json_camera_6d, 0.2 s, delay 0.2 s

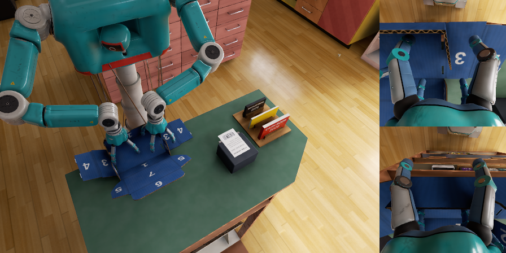R -285 90 1051, 0 61 79, 97 20 -15, 126, tips 0 -72 123, 73 0 123, 0 73 123, -73 0 123. L -133 46 1061, -2 60 80, 27 -77 58, 120, tips 0 66 123, 68 0 123, 0 -67 123, -67 0 124. Base. Camera 918, 1 -59 -81
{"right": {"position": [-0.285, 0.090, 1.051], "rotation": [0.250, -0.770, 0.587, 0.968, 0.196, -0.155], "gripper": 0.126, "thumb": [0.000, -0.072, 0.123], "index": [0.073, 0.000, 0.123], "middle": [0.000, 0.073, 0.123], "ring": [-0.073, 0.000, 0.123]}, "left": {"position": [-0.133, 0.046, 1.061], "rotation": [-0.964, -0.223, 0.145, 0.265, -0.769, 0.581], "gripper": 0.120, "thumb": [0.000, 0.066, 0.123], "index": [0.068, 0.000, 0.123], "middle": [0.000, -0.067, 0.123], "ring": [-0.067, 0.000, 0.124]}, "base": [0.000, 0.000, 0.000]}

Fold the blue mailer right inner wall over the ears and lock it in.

{"right": {"position": [-0.282, 0.094, 1.058], "rotation": [0.258, -0.780, 0.571, 0.966, 0.217, -0.139], "gripper": 0.117, "thumb": [0.000, -0.073, 0.123], "index": [0.073, 0.000, 0.123], "middle": [0.000, 0.066, 0.126], "ring": [-0.072, 0.000, 0.124]}, "left": {"position": [-0.157, 0.036, 1.019], "rotation": [-0.909, -0.410, -0.073, 0.200, -0.583, 0.788], "gripper": 0.123, "thumb": [0.000, 0.068, 0.123], "index": [0.067, 0.000, 0.123], "middle": [0.000, -0.069, 0.123], "ring": [-0.068, 0.000, 0.123]}, "base": [0.000, 0.000, 0.000]}
